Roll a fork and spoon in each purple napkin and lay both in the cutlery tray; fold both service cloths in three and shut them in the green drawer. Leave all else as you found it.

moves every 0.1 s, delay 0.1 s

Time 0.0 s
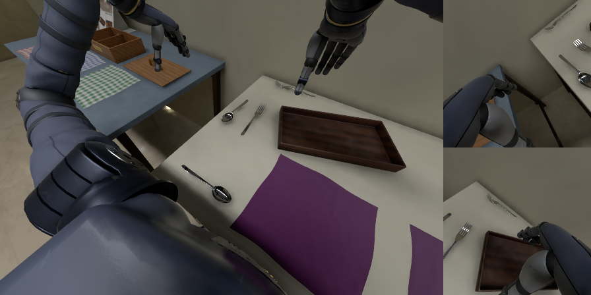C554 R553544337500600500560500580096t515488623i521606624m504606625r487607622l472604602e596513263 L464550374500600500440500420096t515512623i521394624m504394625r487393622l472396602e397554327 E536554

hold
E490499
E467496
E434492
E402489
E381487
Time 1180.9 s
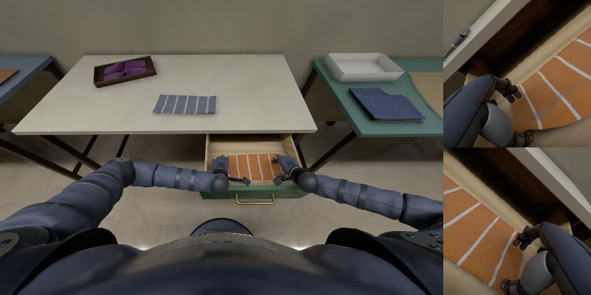C557 R571668330498599516490484598060t515509624i523584626m506584625r490541566l479539560e630582257 L505668330501599516494516402060t515491625i524416626m506416625r490459565l478461559e424603298 E500557

R500498498498500499500t500495500i500505500 L500498499498500500500
R499497498497500500500 L500497498
R500496498t500498500i500503500m500502500 L500496498498500500500t500503500i500497500m500497500
R500494499499500500500t500498500m500502500 L500494499
R500491500 L499491500
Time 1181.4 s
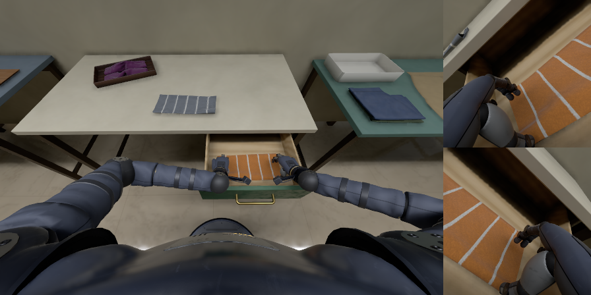C557 R571667329498599512490487599072t515503624i523590625m506591625r490541566l479539560e631581257 L505667329501599513493513401072t515497625i524409626m506410625r490459565l478461559e424602298 E500557

R500487501 L499487501
R500486502 L500486502
R500491501 L500491501
R500497500
hold
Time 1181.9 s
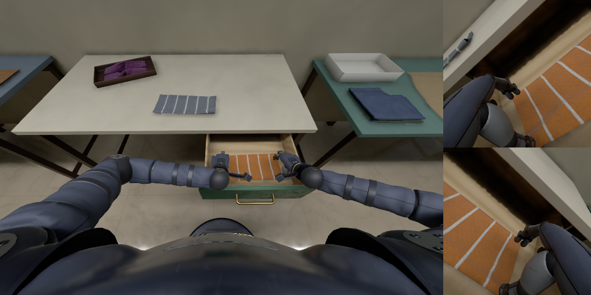C557 R571661329498599512490488599075t515502624i524592625m506592625r490541566l479539560e632578257 L505661329501599513494513401076t515499625i524408626m506408625r490459565l478461559e423601300 E500557

hold
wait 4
R500481500503500500500t500510500i500490500m500491500 L500482500503500500500t500493500i500507500m500508500e499493506
R500463501506500500500t500514500i500487500m500488500 L500464500506500500500t500489500i500511500m500512500e498488509
R499458503507500501500t500513500i500487500m500488500 L499458501507500500500t500490500i500510500m500512500e498488509
R499461504507500501500t500504500i500498500m500498500l500500499 L499461503507500500500t500491500i500509500m500505500e498489508
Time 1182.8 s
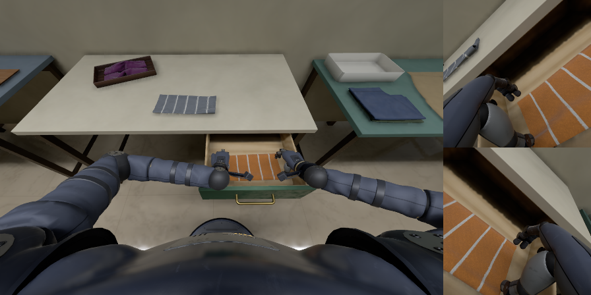C557 R571653330498599517490483598059t515510624i523584625m506584625r490541566l479539560e634574255 L505653329501599517493517402063t515493625i524414626m506415626r490459565l478461559e422598301 E500557

R499465506507500501500t501512499i500494500m500494499r500500498l500500498 L500465505507500500500t500497500i500505500m500504500e499489508
R499469507506500501500t500499500i500499500m500499500r500500501l501500500 L500468507507500499500t500498500i500503500e500490507
R499473508507500501500t500511498i500492499m500493499r500500499l501500499 L499473508507500499500i500502500e499491507
R497477509507500500500t499501500i500497500m500498500r500500501l500500501 L498477508506500500500t500490499i499506499m500505499r500500499l501500499
R493481512503499500500t500509501i500490501m500490501 L495481512t500493500i500508500m500508500r500500501l501500500
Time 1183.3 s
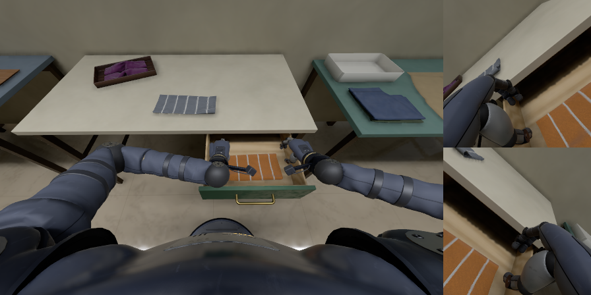C557 R571634334497595530490470595041t515520624i524575625m506577625r490540565l479539559e637566253 L504634333502595530494530405048t515485625i524423626m506423626r490459565l478461559e421592306 E500557

R489484517500498500500t500508501i500490501m500490501 L490484517t500488500i500512500m500512500
R481487523499498500500t500509500i500489500m500489500 L481487523499500500500t500490500i500512500m500512500l500500501
R473488528498498500500t500504500m500494500 L473488528498500500500t500490500i500506500m500505500e472480499
R468489532498498500500t500503500m500495500 L467489532498500500500t500496500i500504500m500505500e468477496
R465490533498498499500t500502499i500497499m500498499 L464490534498500500500t500497500e467478493
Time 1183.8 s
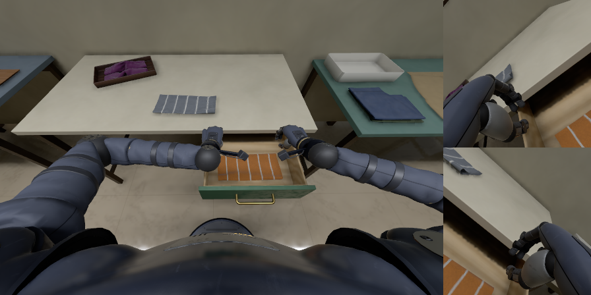C557 R562625344496595530487469594016t515531624i524561626m506563625r490540566l479539560e633571262 L496625344502595531494531405018t515470625i524438626m506437625r490459566l479461560e413585307 E500557

R464492532498498499500t501513496i499493498m500493497r500500498l500500498e473517543 L463492534497500500500t501491497i499507498m500506498r500500499l500500499e469479491
R463493532498498500500t500503499i500498499m500498499r499500500l501500500e471514542 L463493535t500499500i500501500m500501500r500501500l501500500e472481489
R463494533498499500500t500508498i499497499m500496499r500500498l500500498e468512540 L462494534498500500500t499501500l501500500e475482489
R463495532498499500500t501511496i499495498m500495498r500500497l501500497e466510538 L462495533498500500500t499503501e478484489
R462496532499498499500t499494502i501504501m500503501r500500501l500500501e465507536 L462496534498500500500i500499500e482485490
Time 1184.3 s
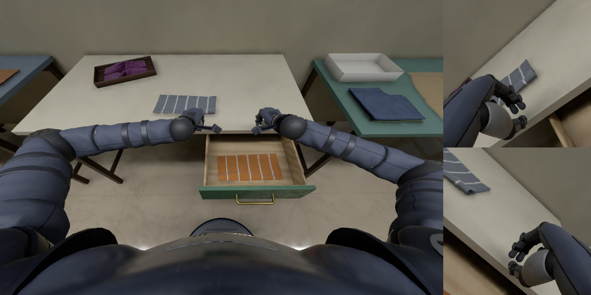C557 R542621363495596526484474595003t516539622i523557624m506558624r490540565l479539559e618581285 L476621363501596527494527404010t515466624i524441625m506440625r490460566l479461560e396573302 E500557

R462497533499498499500t499494503i501502502m500500502e463504534 L462497534498500500500t500497500i500504500m500504500e485487492
R463499533498498500500t500494502i501503501m500502502l500500502 L462498534498500500500t500496499i500503499m500502499r500499499e489488494
R463501532497498500500t501510497i499495498m500495498r500500499l500500499 L462501534497499500500t501486496i499507498m500507497r500499498l500500498e492489496
R462502532498498499500t500503500i500498500m500499500r500500501l501500500 L462502534497499500500t500498499i500502499m500501499r500499500l499500500
R461502532498498499500t501511497i499495499m500495498r500500498l500500499 L461503533498500500500t501491497i499505498m500505498r500500499l500500499
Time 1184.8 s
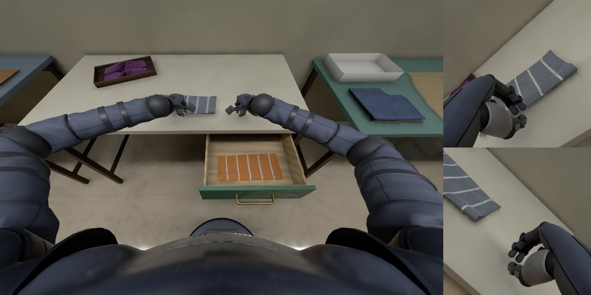C557 R522620381496598521480478596002t515539623i523557624m506556624r490540565l479539559e597582303 L455620382501598522494522403002t515461623i523444625m506444624r490460565l479461559e389566299 E500557

R461503532498499500500t502517492i498491497m499492496r500500497l500500497 L461503533498500500500t499505502i501498501m500499502r500500501l500500501
R461504532498499500500t500497501i500501500m500501501r500500501l500500501 L462504533497499500500t500498500i500501500m500501500r500500499l501500500
R462505531498498500500t500495502r500501500l501500500 L463504532497499500500t502488495i499506498m500505497r500500497l500500498
R464506531498498499500t500494503i501502501r500500502l500500502 L464505531498500501500t501500500i500499500m500501500r500500501l500500501
R468507528497498499500t500501500i500499500m500499500r500500499l500500499 L467506528498500501500t500502501i500499501r500500498l500500498e513495513
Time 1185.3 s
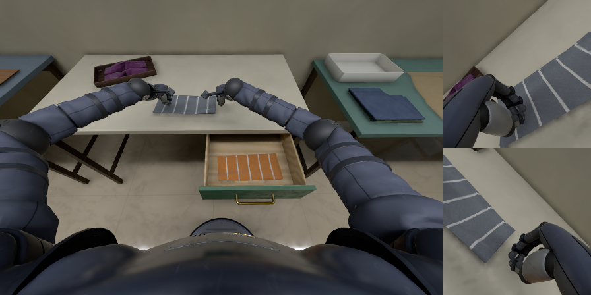C557 R500622399496599516476484596000t516543622i523555624m506554624r490540565l479539559e569579315 L434622400501599516495516401000t516456622i523447624m506447623r490459564l479461558e390563301 E500557

R471508524497498500500t500497501i500500501m500501501r500500502l500500501e445480506 L472506525497499500500t500504501i500499500m500499501r500499498e516497514
R479508518498498500500r500500501e453480502 L480506519497499500500t499505502i500498501m500498501r500500501l500500501
R489507512499499499500e461486499 L488508512497500501500i500499501r500500502l500500502
R496507507e475492497 L494508506499500501500m500498501
R500508503500500500500e487498497 L498508502r500500501
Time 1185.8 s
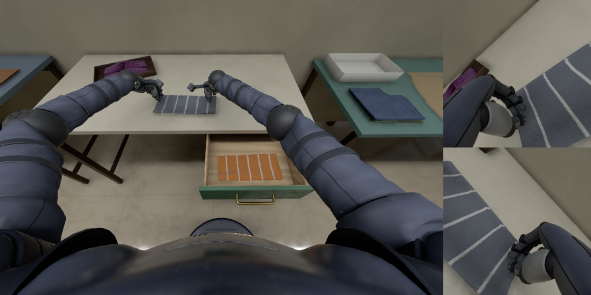C557 R486627410497599510472490596002t515539624i523556626m506556626r490540566l479539559e541570318 L420626412501599511495511401002t515462624i524444625m506445625r490459565l478461559e399563307 E500557

R501509501e493500497 L500509500
R500510500 L500510500
R500510501 L500511500
R500511501 L500511500
R500507500 L500507500
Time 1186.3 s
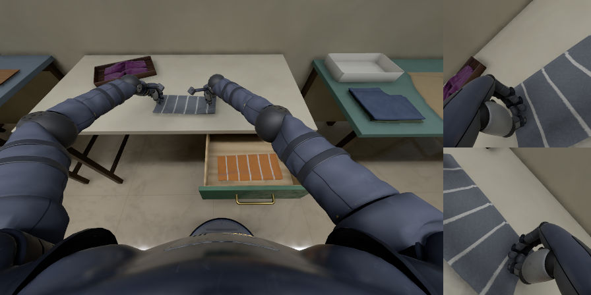C557 R486632411497600510472490596002t515538624i523556626m506556626r490540566l479539559e534569316 L420631413500599511495511401003t515463624i523445626m506444625r490459566l478461559e401566308 E500557

hold
Rt500499500
hold
hold
hold
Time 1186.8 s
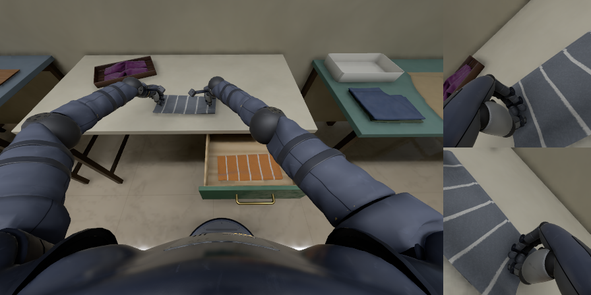C557 R486634412497599510472490596002t515538624i523556626m506556626r490540566l479539559e531570315 L420633413500599511495511401003t515463624i523445626m506444625r490459566l478461559e402567309 E500557

hold
R500501499
Rt499499501
hold
hold
hold
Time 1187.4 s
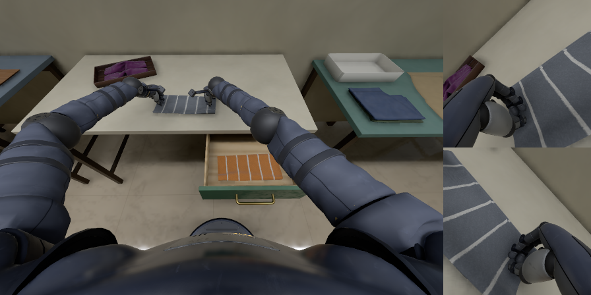C557 R486634411497599510472490596002t515539625i523556626m506556626r490540566l479539559e532570315 L420633413500599511495511401003t515463624i523445626m506444625r490459566l478461559e402567309 E500557

Rt500497500
R501501497 L501500496
R501501491 L501500490
R501501486 L501500485
R501500484 L501499484500499500500
R500500484500499500500t500497501 L501500484
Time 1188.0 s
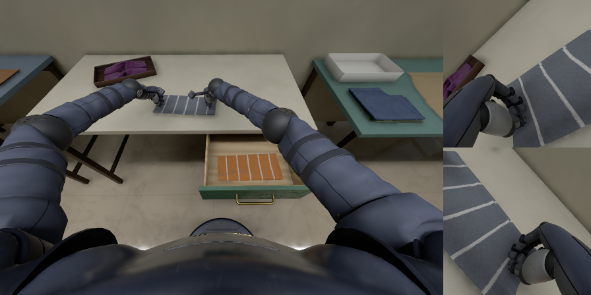C557 R486634408497599510473490596002t515539624i523556626m506556626r490540566l479539559e542572317 L420633409500599511495511401003t515463624i523445626m506444625r490459566l478461559e397566306 E500557

R500501484t500497501 L501500484
R501501485 L500500484
R501501485 L500500484
R500501485500499500500 L501500484
R500501485 L501500484500499500500
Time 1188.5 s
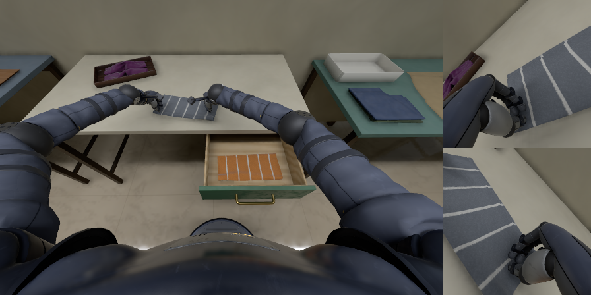C557 R486634399497599510472490595003t515538624i523556626m506556626r490540566l479539559e554575318 L420633400500599511496511401003t515463624i523445626m506444625r490459566l478461559e390566300 E500557

R501501485 L500500484
R501501485 L500500484e490495491
R500501485499499500500 L501500484
R500501485t501497501 L501500484
R500501485 L501501484499499499500
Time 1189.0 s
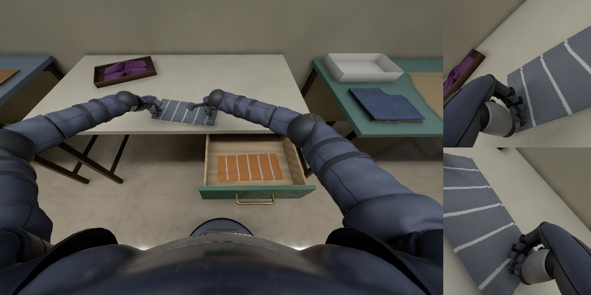C557 R486634391497599510471490595003t515538624i523556626m506556626r490540566l479539559e561577317 L420633391500599511497511401003t515463624i523445626m506444625r490459566l478461559e384564294 E500557

R501501485 L501500484
R501501485500499500500e510500499 L500500484
R500501485t500498501 L500500484
R500501485 L501500484
R500501485 L501500484500499500500
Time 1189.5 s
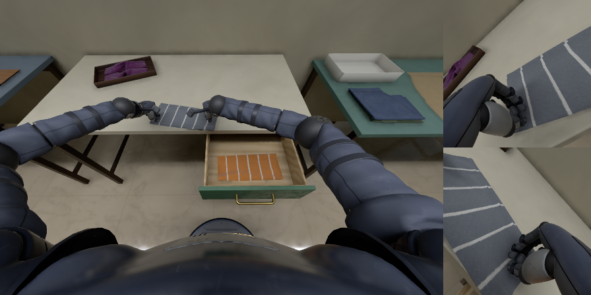C557 R487634383497599510470490595003t515537625i523556626m506556626r490540566l479539559e566578316 L420633382500599511498511401003t515463624i523445626m506444625r490459566l478461559e379564288 E500557

R500501489 L500500488
R501501495 L500500495
R500501499
hold
Rt500498500
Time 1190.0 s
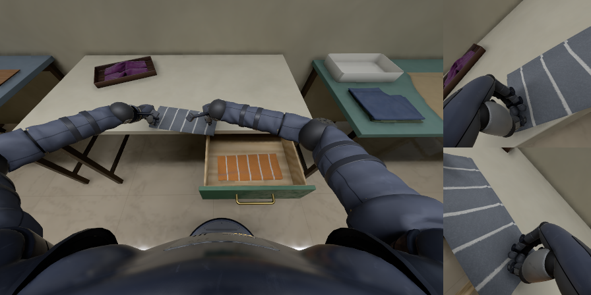C557 R487634378497599510470490595003t515538625i523556626m506556626r490540566l479539559e569580315 L421633378500599511499511401003t515463624i523445626m506444625r490459566l478461559e377564284 E500557

hold
L500500500
L500497500
R500501500 L501491500499502500500
L501488501
L501491501499502500500
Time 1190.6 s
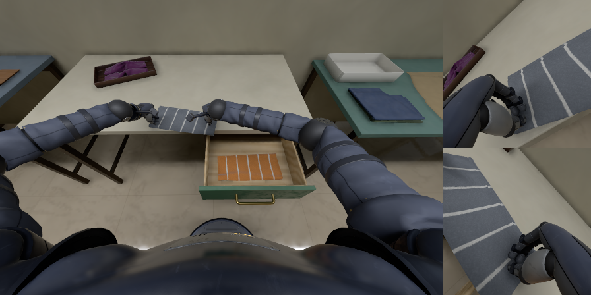C557 R487634378497599510470490595003t515538624i523556626m506556626r490540566l479539559e569580315 L421631378500599510497510401003t515463624i523445626m506444625r490459566l478461559e376563284 E500557

Rt499498500 L502495506498504500500
L503498514498507501500
L504500519498509501500
L504500521498509500500
Rt500498501 L503502516498507500500
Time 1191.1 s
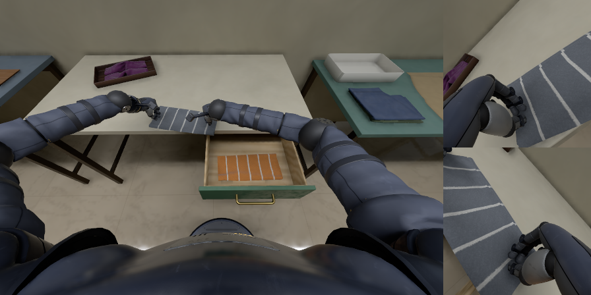C557 R487634378497599510469490595003t515537624i523556626m506556626r490540566l479539559e568580315 L422629384501600506486506401003t515463624i523445626m506444625r490459566l478461559e379562289 E500557

L501507508
L500511503
L500513501
L500510500
L500505500
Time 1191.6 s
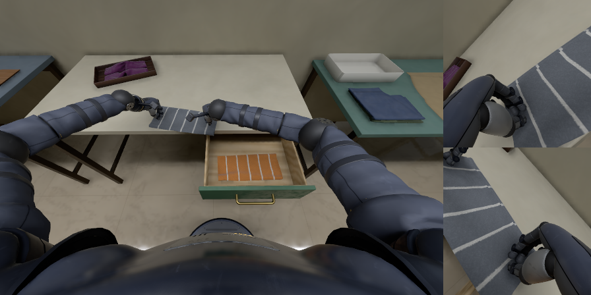C557 R487634378497599510469490595003t515538624i523556626m506556626r490540566l479539559e568580315 L423634387501600505481505402003t515463624i523445626m506444625r490459566l478461559e383563293 E500557

L500501500500499500500e500497501
L500501499500497500500
Rt500498501 L500501498500496500500
L500501497500496500500
L500501495500497500500t501500500
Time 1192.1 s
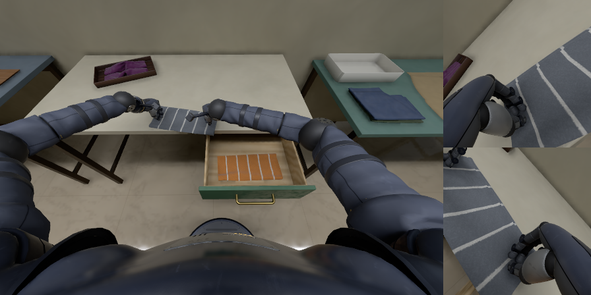C557 R487634378497599510469490595003t515538625i523556626m506556626r490540566l479539559e568579315 L423634387501600505486505401003t515462624i523445626m506444625r490459566l478461559e383563293 E500557

L500501493500497500500
L499500492500496500500
L499500491500496500500
Rt500498500 L499501490500496500500
L499501489500496500500
